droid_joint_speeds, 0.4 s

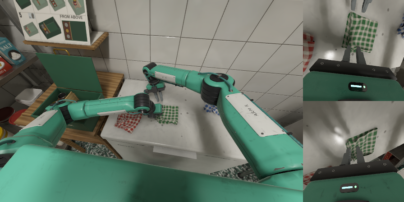R joints 79 -6 -102 49 -88 102 60, 611 29 63, -31 -35 -88, 0 -93 37, 18. L joints 50 34 -75 120 -137 73 83, 492 27 67, 31 -36 -88, -2 -93 37, 18. Torso joints 720. Base. Head 9 52. Camera 131 14 654, 61 9 -79, 15 -99 0

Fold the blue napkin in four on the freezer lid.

[0.09, 0.17, 0.15, 0.23, 0.09, -0.07, -0.01, 0.84, 0.21, -0.11, -0.04, 0.09, 0.11, 0.41, 0.10, 0.84, 0.001, 0.000, 0.000, 0.000, 0.00, 0.00]
